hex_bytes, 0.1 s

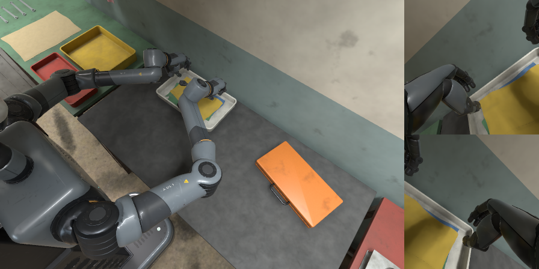R 63 842 676, 15 98 14, 65 -21 73, 35, tips 17 21 123, 26 72 125, 6 73 125, -13 41 66. L -91 840 815, 14 98 15, -65 21 -73, 34, tips 17 -21 123, 26 -72 125, 6 -72 125, -13 -40 67. Base. Camera 977, 0 88 48, 100 0 0

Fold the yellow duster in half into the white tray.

7D179B7918118078008AC8007F18008018108008008168008008008007E586979880080080090680080E8008027F08008007F0800800800800800800800
